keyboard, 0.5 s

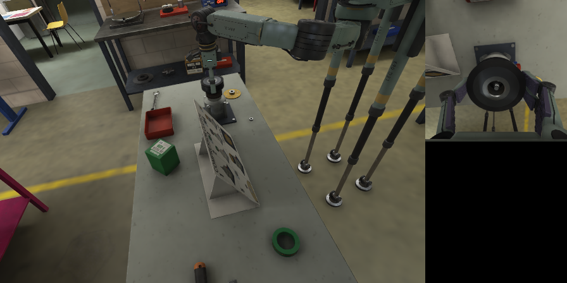R -55 471 832, 0 100 0, -9 0 100, 93. Base. Camera 638, -8 69 72, 99 11 0

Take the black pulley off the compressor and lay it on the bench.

> a5 r42 w13 e2 x9
